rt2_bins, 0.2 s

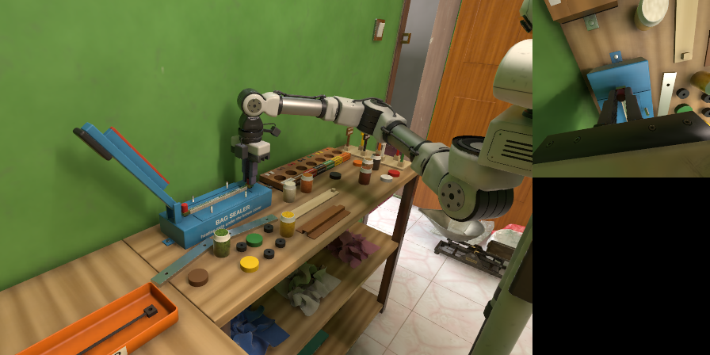R 769 130 84, 1 -1 -100, -100 -1 -1, 15. Base. Camera 149 743 495, 61 -67 -42, -73 -68 4

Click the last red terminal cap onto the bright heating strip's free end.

0 128 128 126 128 128 128 237 128 128 128
